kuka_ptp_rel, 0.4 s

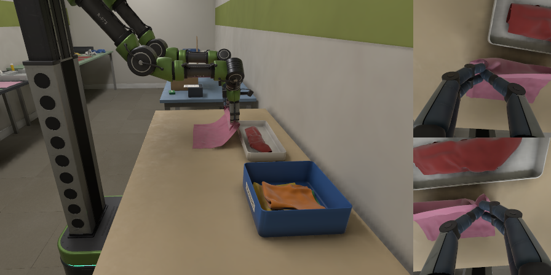R joints -2 32 58 40 -84 90, 673 -128 129, 7 0 -100, -3 -100 0, 0, tips 0 -6 145, 12 3 146, -12 5 146. L joints -5 32 57 40 -82 92, 672 102 129, 7 0 -100, 4 -100 1, 0, tips 0 6 144, 12 -3 146, -12 -4 146. Torso joints 732. Base. Camera 497 -1219 524, 4 91 -40, 100 -5 0

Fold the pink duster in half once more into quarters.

R: PTP_REL {A1 -0.50, A2 -1.72, A3 1.68, A4 -0.04, A5 -2.91, A6 2.12}
L: PTP_REL {A1 0.27, A2 -0.92, A3 0.48, A4 -0.09, A5 -3.51, A6 0.85}
L: GRIP(0.5)
